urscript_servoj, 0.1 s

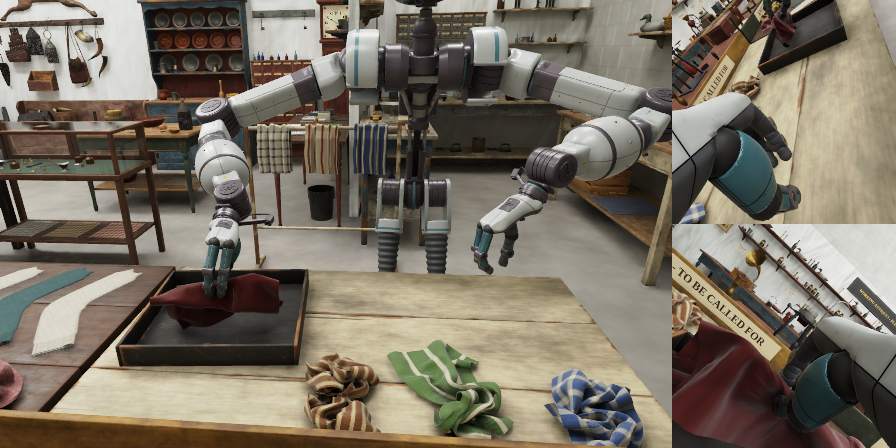R joints 45 71 -54 101 -8 -24 77, 742 -466 919, 53 -7 -85, 84 15 52, 0, tips 22 47 152, 30 66 154, 6 67 154. L joints 77 61 -83 118 71 -44 -3, 569 157 924, 1 0 -100, -50 86 0, 35, tips 22 -30 153, 30 -85 155, 6 -86 155. Torso joints 533. Base. Camera 1575 -107 1402, -93 -11 -36, -11 99 -2
servoj([0.7789, 1.2332, -0.9373, 1.7613, -0.1454, -0.4183, 1.3404]) # right
rq_move(255) # right
set_thumb([0.022, 0.047, 0.152]) # right
set_index([0.030, 0.066, 0.154]) # right
set_middle([0.006, 0.067, 0.154]) # right
servoj([1.3451, 1.0705, -1.4535, 2.0595, 1.2462, -0.7632, -0.0546]) # left
rq_move(180) # left
set_thumb([0.022, -0.030, 0.153]) # left
set_index([0.030, -0.085, 0.155]) # left
set_middle([0.006, -0.086, 0.155]) # left
set_torso([0.533])
set_base([0.000, 0.000, 0.0000])

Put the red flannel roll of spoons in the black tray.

servoj([0.7362, 1.2304, -0.9106, 1.7630, -0.1888, -0.4138, 1.3741]) # right
set_thumb([0.023, 0.062, 0.147]) # right
set_index([0.029, 0.056, 0.150]) # right
set_middle([0.006, 0.062, 0.151]) # right
